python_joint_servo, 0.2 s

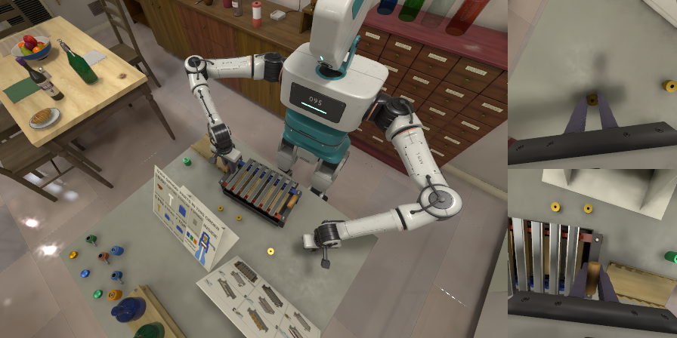R joints 98 53 -110 115 88 -75 -121, 410 -232 127, 0 0 -100, 4 -100 0, 21. L joints 87 44 -116 92 -93 62 86, 473 259 22, 0 0 -100, 61 -80 0, 25. Torso joints 399. Base. Camera 731 186 986, -39 -33 -86, -59 81 -5
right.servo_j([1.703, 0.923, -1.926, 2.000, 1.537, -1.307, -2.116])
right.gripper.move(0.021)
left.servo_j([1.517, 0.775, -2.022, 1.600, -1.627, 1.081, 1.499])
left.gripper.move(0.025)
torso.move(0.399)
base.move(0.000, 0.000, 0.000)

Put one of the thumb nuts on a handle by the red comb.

right.servo_j([1.692, 0.921, -1.929, 1.996, 1.526, -1.298, -2.114])
right.gripper.move(0.000)
left.gripper.move(0.000)
